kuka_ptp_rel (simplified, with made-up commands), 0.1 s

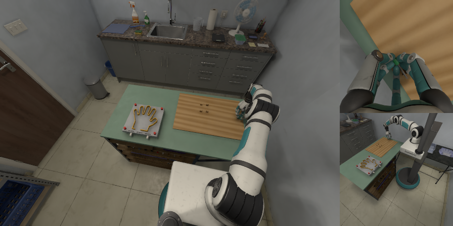R joints 20 77 42 -6 76 -23, 674 -245 866, -28 0 -96, 95 10 -28, 20, tips 0 -18 146, 13 -3 146, 10 14 145, -11 16 145, -12 -3 146. Torso joints 763. Base. Head 12 54. Camera 15 200 1700, 57 12 -81, 20 -98 0

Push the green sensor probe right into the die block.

GRIP(2.0)
SET_thumb({thumb_x 0.0, thumb_y 2.1, thumb_z -1.0})
SET_index({index_x -3.1, index_y 0.9, index_z -2.0})
SET_middle({middle_x -2.2, middle_y -2.2, middle_z -2.1})
SET_ring({ring_x 2.0, ring_y -3.0, ring_z -1.9})
SET_little({little_x 3.0, little_y 1.0, little_z -2.0})
